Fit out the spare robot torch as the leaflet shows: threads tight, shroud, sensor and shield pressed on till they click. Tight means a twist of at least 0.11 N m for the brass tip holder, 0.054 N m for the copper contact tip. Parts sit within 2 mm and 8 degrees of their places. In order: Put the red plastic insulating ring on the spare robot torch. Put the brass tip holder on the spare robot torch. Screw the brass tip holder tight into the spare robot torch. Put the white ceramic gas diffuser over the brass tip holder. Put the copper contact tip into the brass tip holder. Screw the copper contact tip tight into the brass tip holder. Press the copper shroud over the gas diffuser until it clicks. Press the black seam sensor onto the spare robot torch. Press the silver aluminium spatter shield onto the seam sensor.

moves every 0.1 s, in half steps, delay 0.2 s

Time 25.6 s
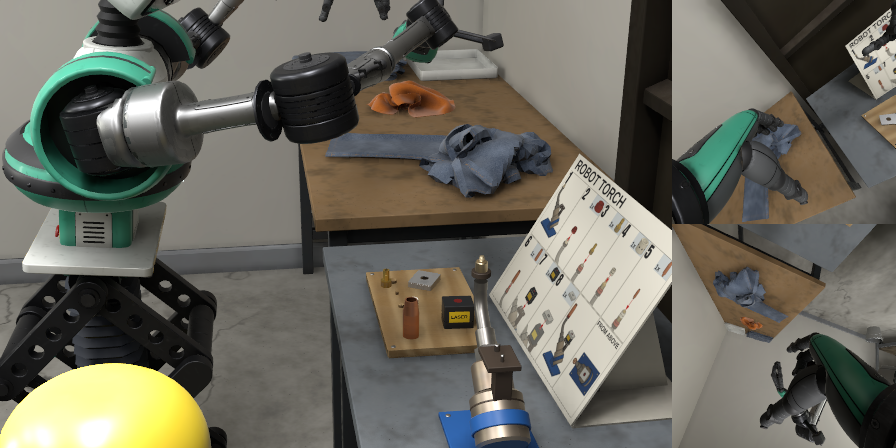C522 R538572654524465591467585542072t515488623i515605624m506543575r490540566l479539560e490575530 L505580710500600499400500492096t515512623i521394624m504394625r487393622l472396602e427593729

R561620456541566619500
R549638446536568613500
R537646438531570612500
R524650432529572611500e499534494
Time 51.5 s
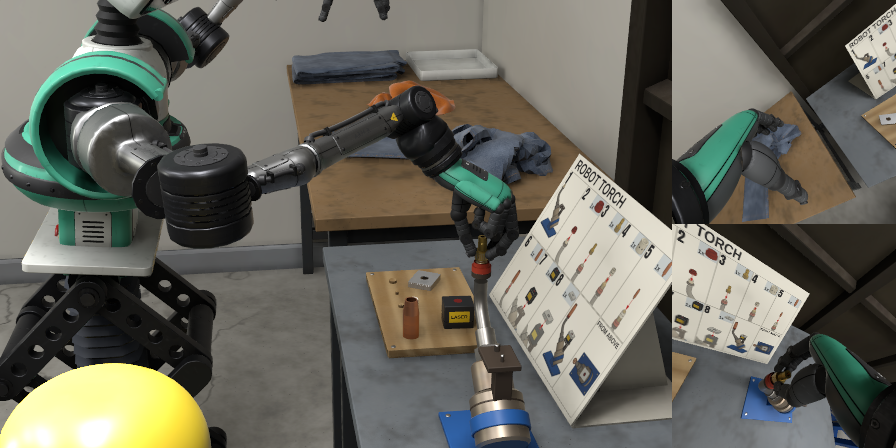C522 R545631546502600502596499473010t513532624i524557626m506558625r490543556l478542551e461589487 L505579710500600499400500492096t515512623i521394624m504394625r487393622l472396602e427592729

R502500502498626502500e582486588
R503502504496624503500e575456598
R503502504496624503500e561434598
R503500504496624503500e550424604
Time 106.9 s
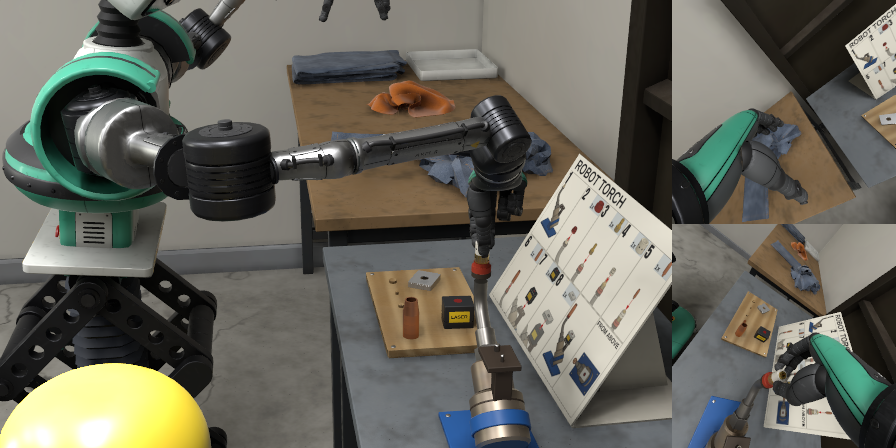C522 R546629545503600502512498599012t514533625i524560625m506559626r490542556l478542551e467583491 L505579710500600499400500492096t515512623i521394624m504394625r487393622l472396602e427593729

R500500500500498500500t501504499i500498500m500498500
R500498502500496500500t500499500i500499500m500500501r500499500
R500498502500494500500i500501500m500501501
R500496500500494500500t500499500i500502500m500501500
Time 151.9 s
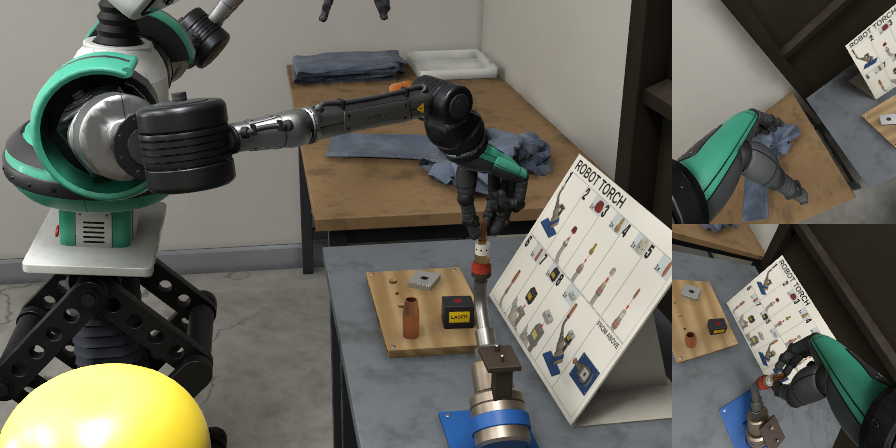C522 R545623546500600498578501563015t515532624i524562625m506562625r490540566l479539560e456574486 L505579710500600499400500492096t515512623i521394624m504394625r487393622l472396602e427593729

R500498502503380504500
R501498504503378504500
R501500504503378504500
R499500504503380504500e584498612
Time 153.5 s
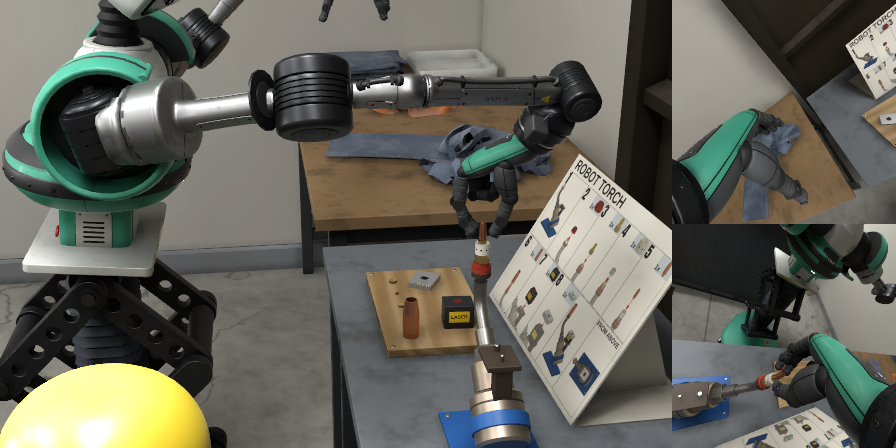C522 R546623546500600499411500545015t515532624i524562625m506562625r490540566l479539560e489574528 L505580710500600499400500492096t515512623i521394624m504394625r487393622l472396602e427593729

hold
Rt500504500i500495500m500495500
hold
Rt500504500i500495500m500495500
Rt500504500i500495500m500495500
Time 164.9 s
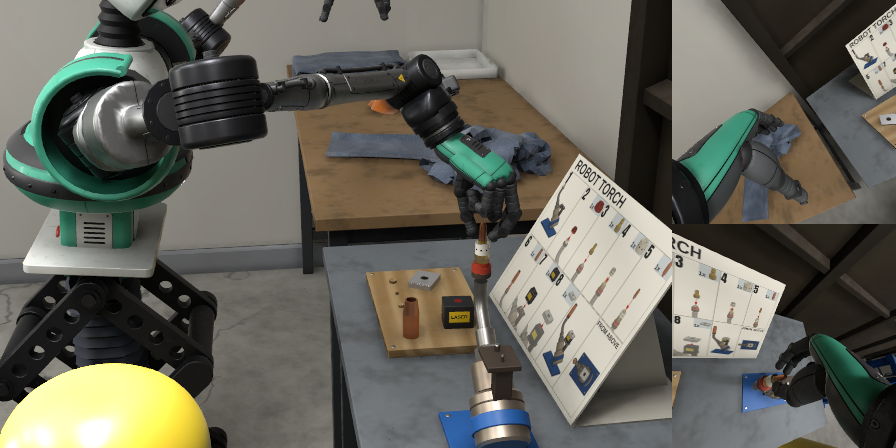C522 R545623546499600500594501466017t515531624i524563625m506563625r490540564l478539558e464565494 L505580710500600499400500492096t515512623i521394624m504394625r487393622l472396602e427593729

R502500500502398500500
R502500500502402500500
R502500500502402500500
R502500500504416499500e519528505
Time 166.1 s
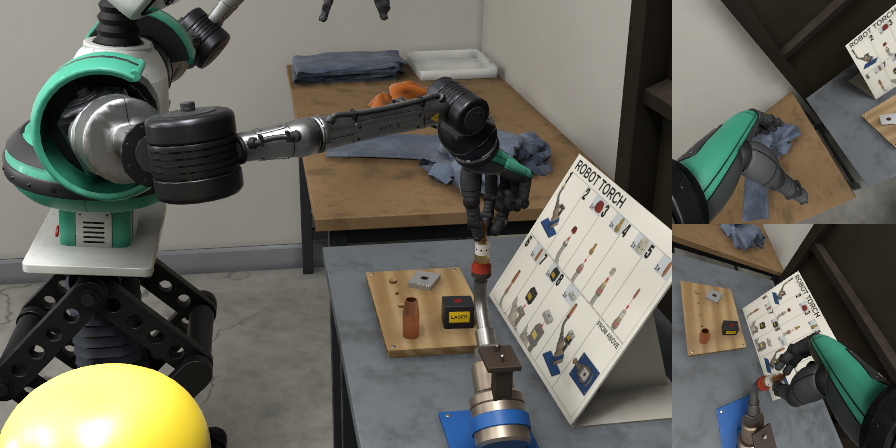C522 R546623546500600500564500577013t515533624i524561626m506561625r490540566l478539559e458577486 L505579710500600499400500492096t515512623i521394624m504394625r487393622l472396602e427593729

Rt500499500i500495500m500495500
Ri500494500m500495500
Rt500503499i500497499m500499499
Rt501512496i498495497m500496497r500500499l501500499
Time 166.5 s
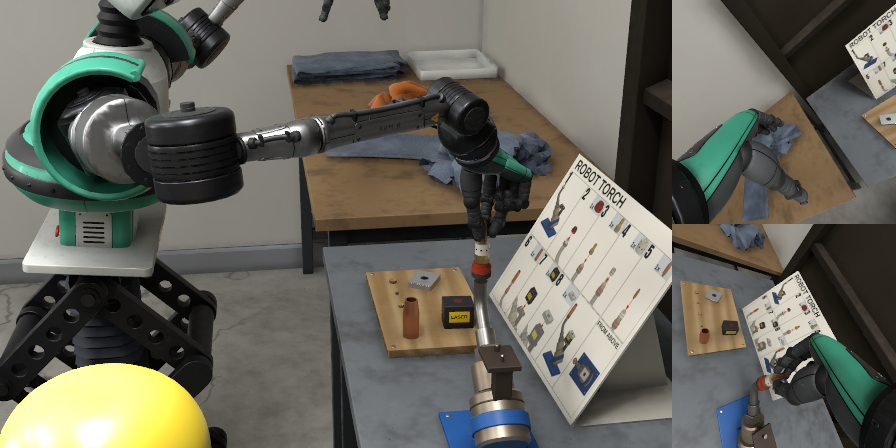C522 R546623545500600500564500576006t515533625i524555626m506555625r490540566l478539559e458577486 L505579710500600499400500492096t515512623i521394624m504394625r487393622l472396602e427593729

Rt501515495i498495497m499495497r500500497l501500497
Rt501512496m499496498
R500498500500514500500t501513496i498493498r500500497
R500498500498548500500t502516495i498491497m500497499r500500497l501500498
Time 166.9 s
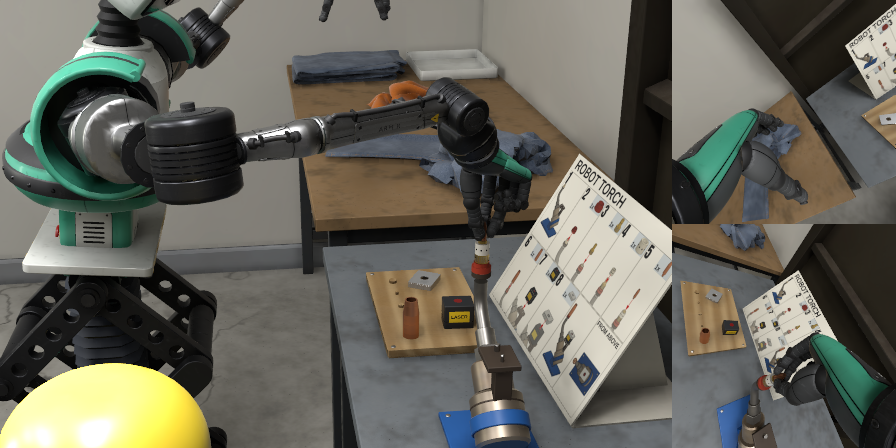C522 R546623545500600500564500576001t515536624i524553625m506550623r490540564l479540557e458577486 L505579710500600499400500492096t515512623i521394624m504394625r487393622l472396602e427593729

R500498500498580500500t502518493i498489495m500496498l501500498
R500498500500598498500t503520492i497488494m500495497r500500497l500500498
R500498500500602498500t504523491i497489495m500494497r500501497l500500498e503474507
R502498500498606498500t506523490i497489495m500494497l500500498
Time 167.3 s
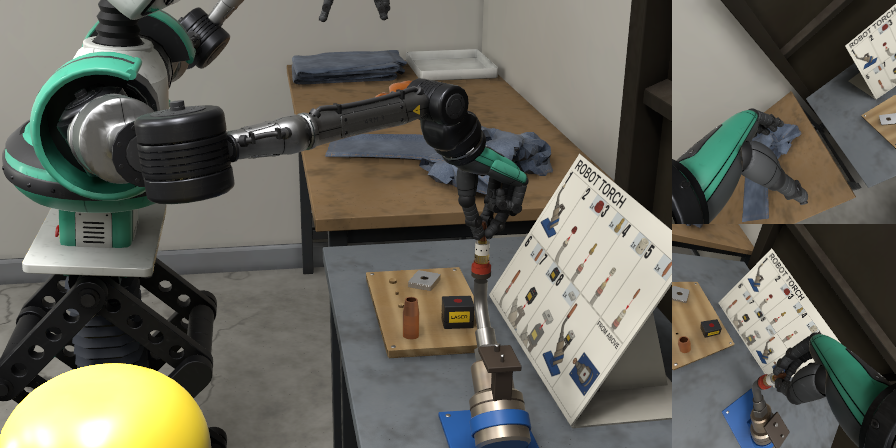C522 R545623545499600500588501548000t513538623i524552625m506549623r490540561l479540555e456576485 L505579710500600499400500492096t515512623i521394624m504394625r487393622l472396602e427593729

R502498500498612498500t507523490i497488495m499493497r500501498l500501498
R502498500498618498500t507523490i496488495r500501498l500501498
R502496500498620498500e570462568
R504496497498620500500
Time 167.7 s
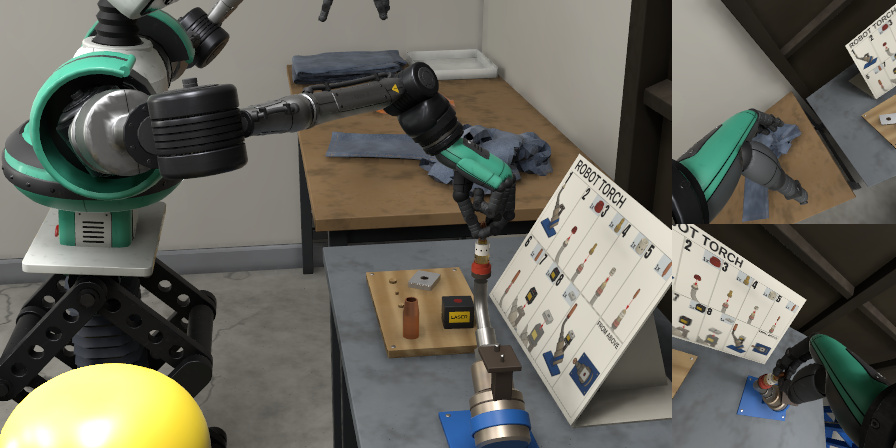C522 R545624546500600501597501476000t509541622i524551624m505549623r490541558l479540552e460571488 L505579710500600499400500492096t515512623i521394624m504394625r487393622l472396602e427592729

R501496496496620501500m501491495r499501499l500501499e572472588
R499496494496620501500
R497496494496618501500e559496587
R495496495498590500500
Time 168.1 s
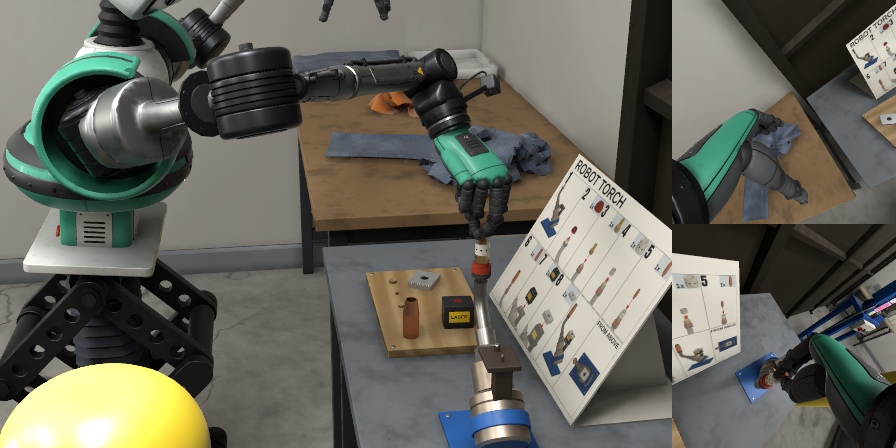C522 R545624546500600501549501413000t506543621i522547623m504551624r490542556l478541551e473565503 L505580711500600499400500492096t515512623i521394624m504394625r487393622l472396602e427593729

R495496495498548500500
hold
R493494495i499494498r500501500
hold
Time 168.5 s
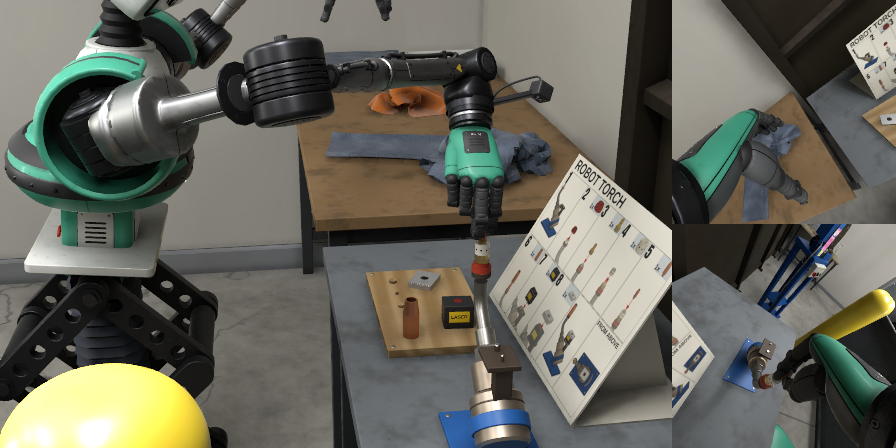C522 R545624546500600500500500400000t505545621i521545622m505554625r490542556l478542551e482565515 L506580711500600499400500492096t515512623i521394624m504394625r487393622l472396602e427593729

Rt512517493i499496498
R495494497500498500500t511507497i500504500m500496496r500499502l500499501
R495494497500496500500t508488503i502518503m501510500r500498507l501499503
R495494495500494500500t506476504i503525503m501515500r500498506l501498507
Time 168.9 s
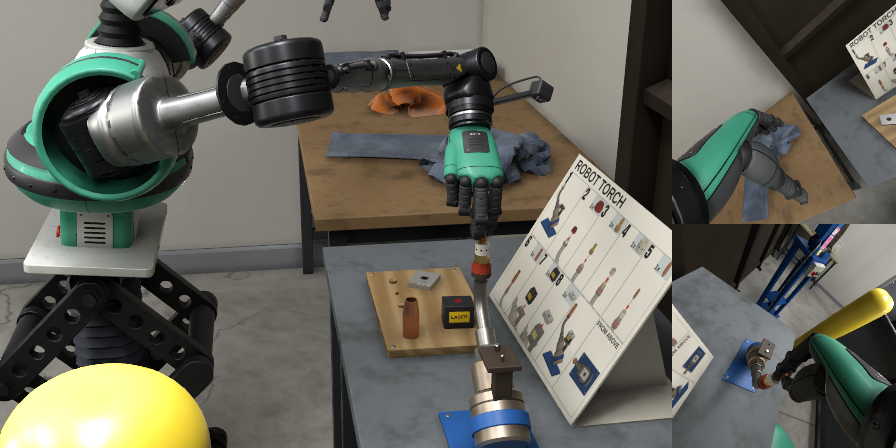C522 R545624546500600500500500400000t505545621i522545623m505554625r490543556l478542551e482566516 L505580710500600499400500492096t515512623i521394624m504394625r487393622l472396602e427593729

R495490493t507475503i501526503m501519501l501499505
R495478495500498500500t504483501i499520500r500500502
R496462503500496500500t503494500i499507500m500506500r500500502l500500502e491472504
R494450520500488500500r500500502e485458507
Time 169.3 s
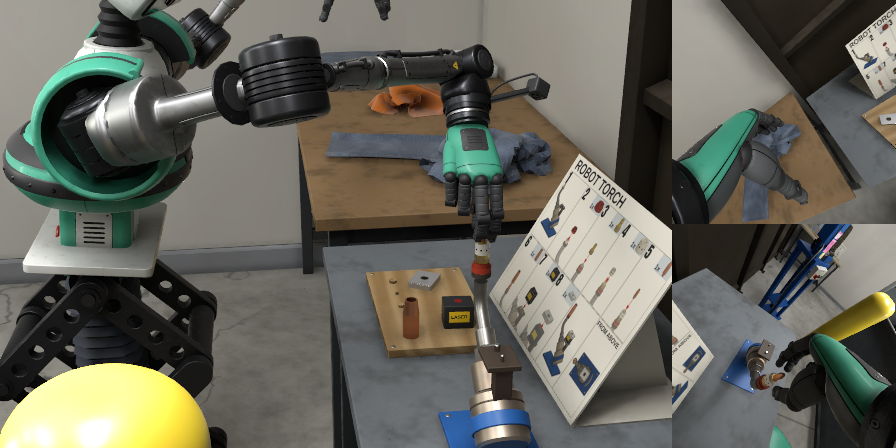C522 R545622545500600500503500400034t513522624i524570626m506571625r490541562l479540557e481565515 L505579710500600499400500492096t515512623i521394624m504394625r487393622l472396602e427593729

R485448541500472500500t500501500i500498500r500500502l500500502e485458507
R475472562500448500500r500500502e485474497
R469498573500426500500e485488485
R471520571500414500500e482500471
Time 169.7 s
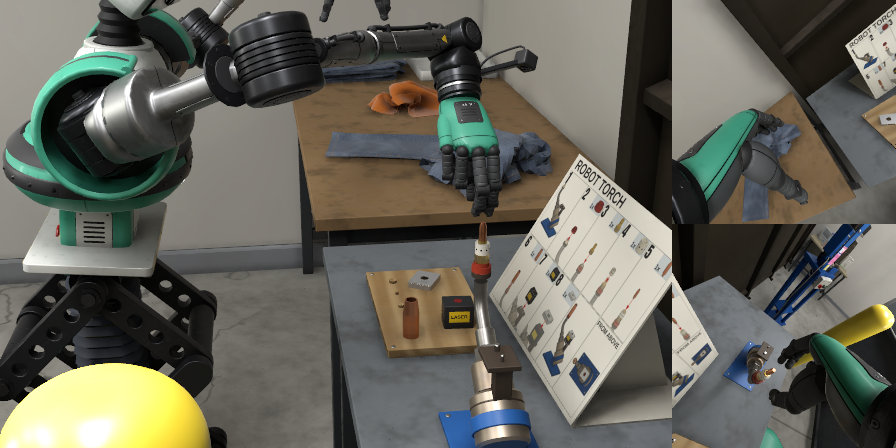C522 R543613551500600500517500401040t515519624i524574625m506574625r490541565l478539559e479559516 L505580710500600499400500492096t515512623i521394624m504394625r487393622l472396602e427593729

R475524562502412500500e481506465
R477528553502412500500e482520457
R481528548502410500500e479526453
R482528544502410502500
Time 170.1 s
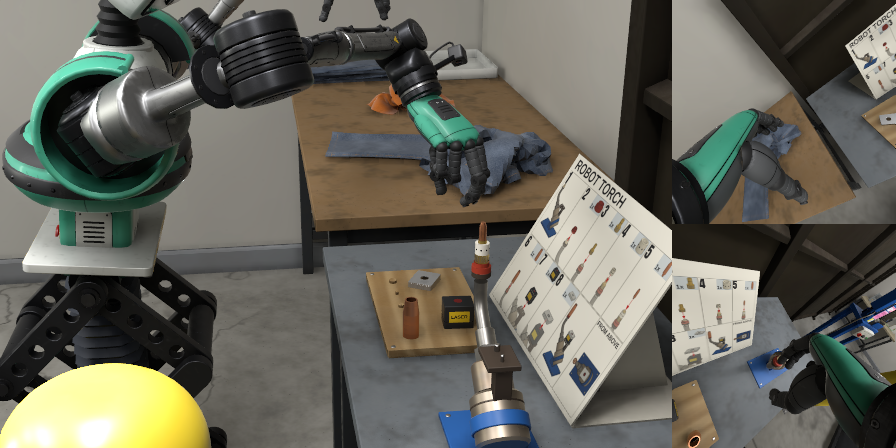C522 R537617564500600500569500427039t515520624i524574625m506574625r490541566l478540559e476558511 L505580710500600499400500492096t515512623i521394624m504394625r487393622l472396602e427593729

R483530542502410502500
R483530540502412500500
R485534537502412500500e476528460
R484536536502410500500e480526469
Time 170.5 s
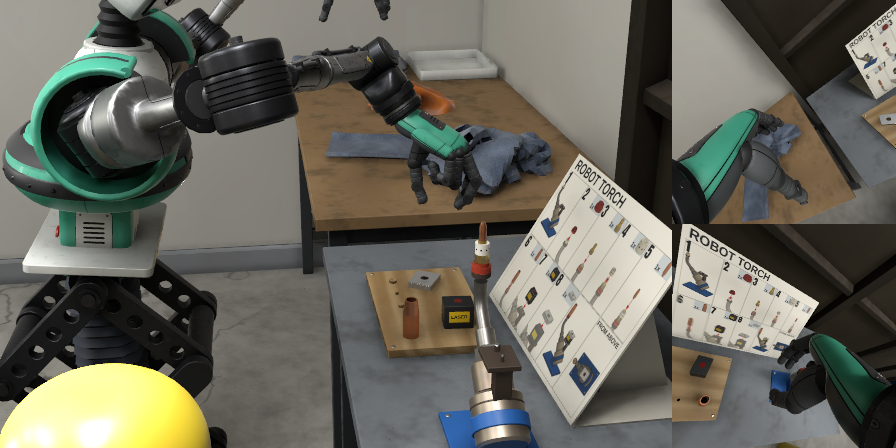C522 R533623574499600499598500482039t515520624i524574625m506574625r490541566l478540559e472563503 L505579710500600499400500492096t515512623i521394624m504394625r487393622l472396602e427593729

R486538535502410500500
R484542534502410502500
R488546533502412502500
R490550532504412501500
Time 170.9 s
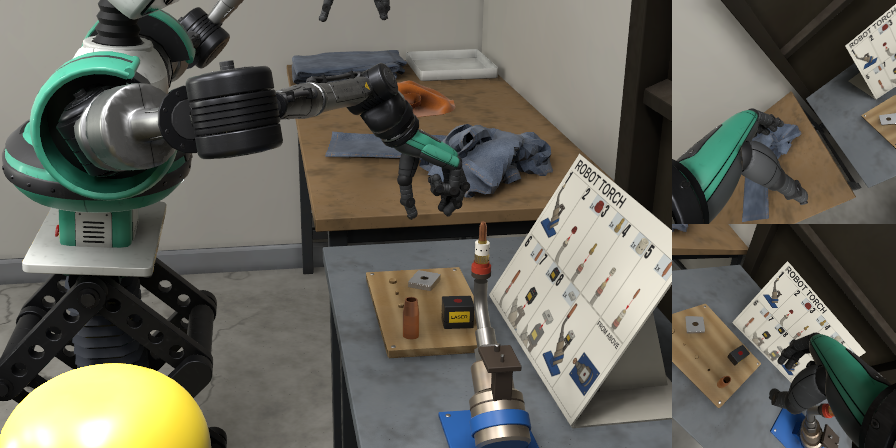C522 R530630581500600499590501543039t515520624i524574625m506574625r490541566l478540559e469569496 L505579710500600499400500492096t515512623i521394624m504394625r487393622l472396602e427592729

R488556533504412501500
R488568531502412502500
R489580529502416500500e539554531
R490590524502434500500e535552532
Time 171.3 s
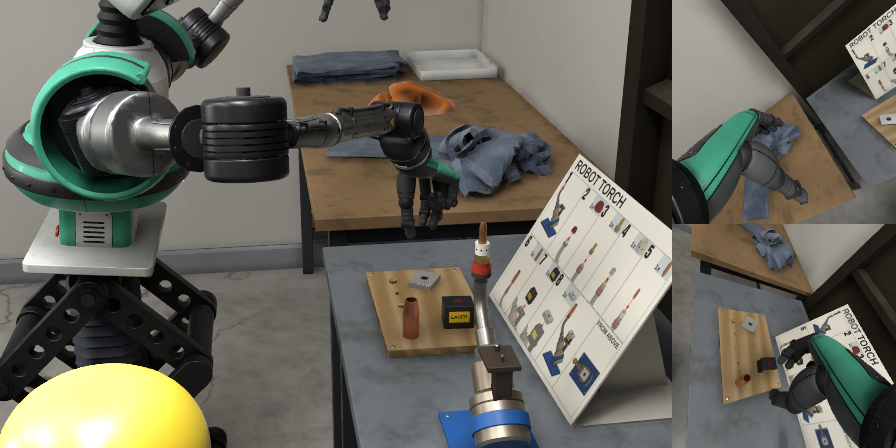C522 R527640588500600499549501587039t515520624i524574625m506574625r490541566l478540559e471576496 L505579710500600499400500492096t515512623i521394624m504394625r487393622l472396602e427592729

R493588518502456500500e528548529
R496578509502478502500e518540521
R497566505
R498548500
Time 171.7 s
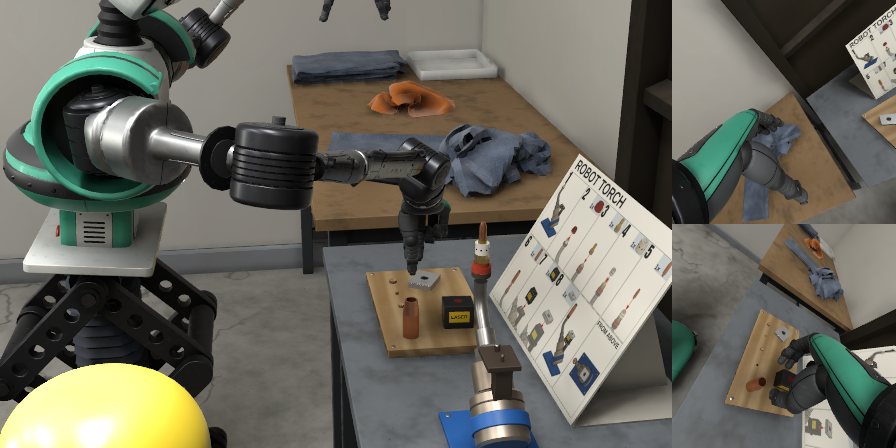C522 R525658592500600499510501600039t515520624i524574625m506574625r490541566l478540559e478586503 L505580710500600499400500492096t515512623i521394624m504394625r487393622l472396602e427593729

R498534500
R500518498
hold
hold
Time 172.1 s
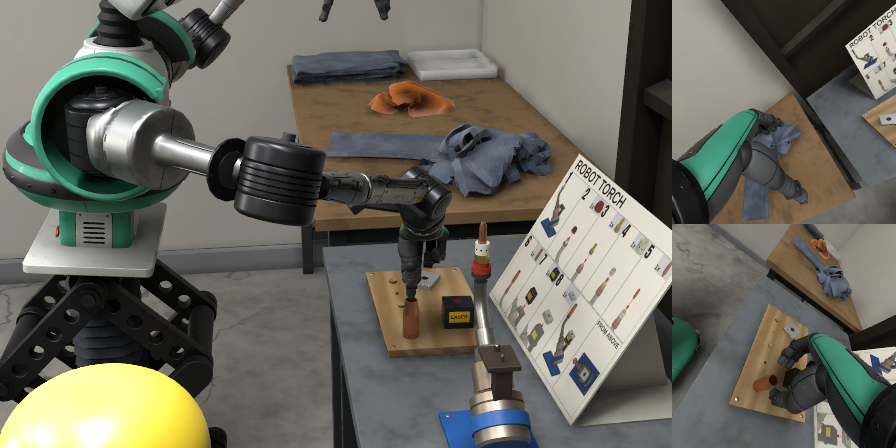C522 R525667593499600500508500600039t515520624i524574625m506574625r490541566l478540559e479591505 L505579710500600499400500492096t515512623i521394624m504394625r487393622l472396602e427593729

R500498500
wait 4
R502498500
hold
hold
hold
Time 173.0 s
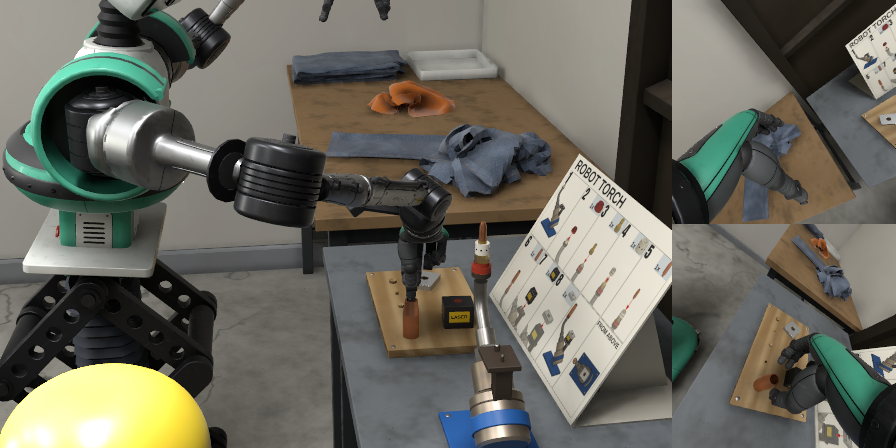C522 R525667593500600500509500600039t515520624i524574625m506574625r490541566l478540559e479592505 L505579710500600499400500492096t515512623i521394624m504394625r487393622l472396602e427593729

R498512500
R498526500500500498500
R498538500
R500540500
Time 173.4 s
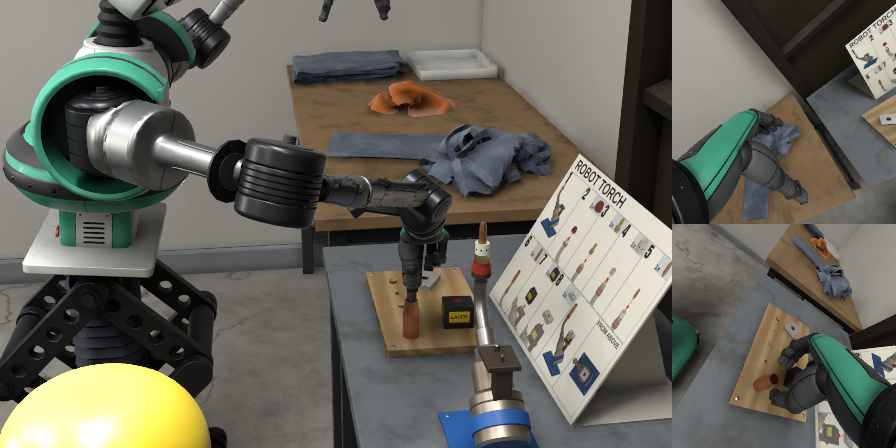C522 R525669593500600500509500600039t515520624i524574625m506574625r490541566l478540559e479592505 L505579710500600499400500492096t515512623i521394624m504394625r487393622l472396602e427593729

R500538500
R500534500
R498526500
R498518500e503502506
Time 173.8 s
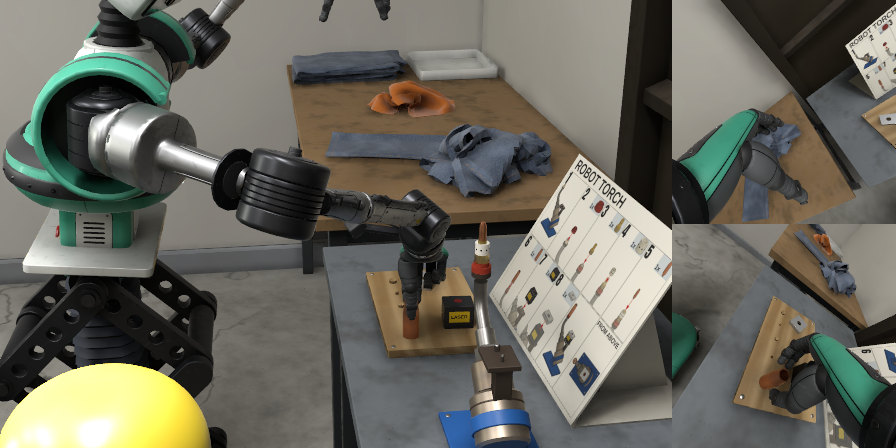C522 R525676593500600500509500600039t515520624i524574625m506574625r490541566l478540559e480596506 L505579710500600499400500492096t515512623i521394624m504394625r487393622l472396602e427593729

R500510500
hold
hold
hold
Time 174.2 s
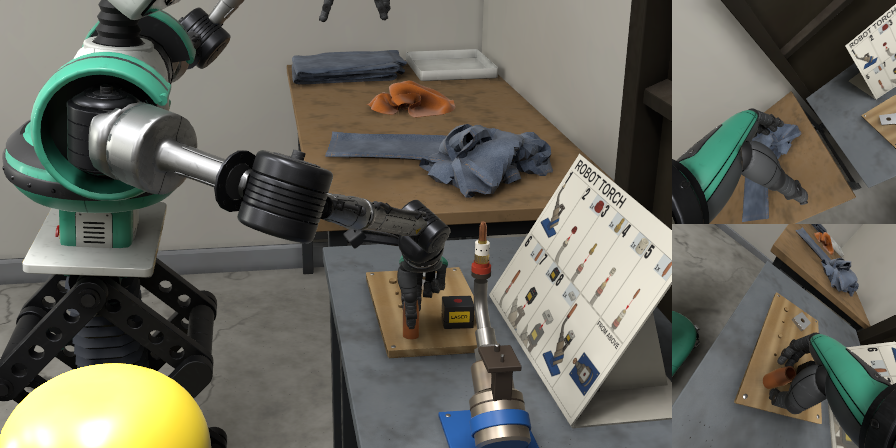C522 R525680593500600500509500600039t515520624i524574625m506574625r490541566l478540559e480597507 L505579710500600499400500492096t515512623i521394624m504394625r487393622l472396602e427593729

Rt500502500i500498500m500498500
Rt500505500i500496500m500495500
Ri500496500
Rt500504500i500496500m500495500
Rt500504500i500496500m500495500
Rt500504500i500496500m500495500
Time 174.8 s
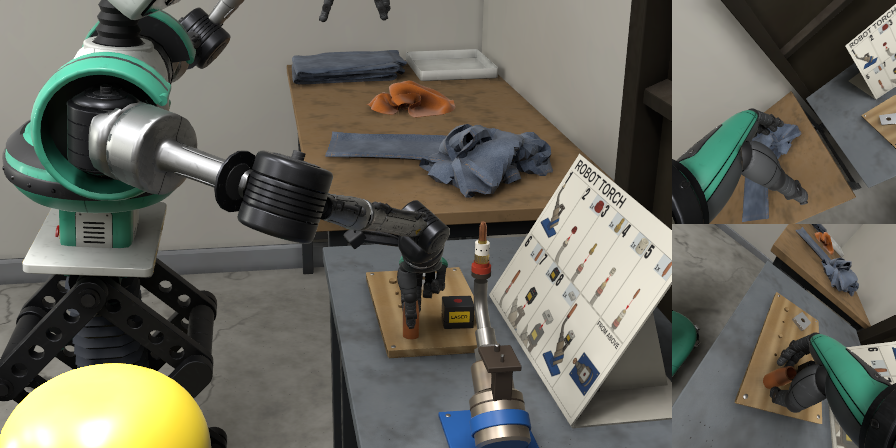C522 R525680593500600500509500600032t515524624i524570625m506570625r490541566l478540559e480597507 L505579710500600499400500492096t515512623i521394624m504394625r487393622l472396602e427593729

Rt500504500i500496500m500495500
Rt500499500i500496500m500495500
Ri500496500m500499500
Ri500495500m500501500
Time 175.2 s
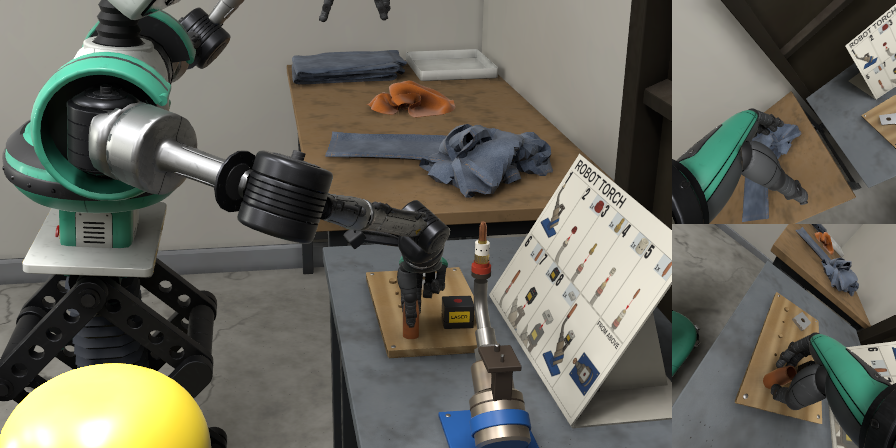C522 R525680593500600500509500600023t515527624i524566625m506565625r490541566l478540559e480597507 L505579710500600499400500492096t515512623i521394624m504394625r487393622l472396602e427593729

Ri500498500
Rt500508498i500498499m500496498r500500499
Rt501514497i499496498m500493498r500500497l501500498
Rt501509498i499498499m500495499
